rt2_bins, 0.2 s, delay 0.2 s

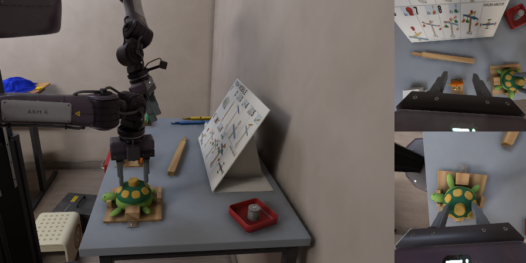R 361 39 83, 0 0 -100, 84 54 0, 55. L 318 282 188, 35 8 -93, 23 -97 0, 60. Base. Camera 737 -636 524, -26 89 -36, 96 29 3

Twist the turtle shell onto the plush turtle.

0 124 125 149 133 122 128 119 128 128 128 128 128 128 116 128 128 128
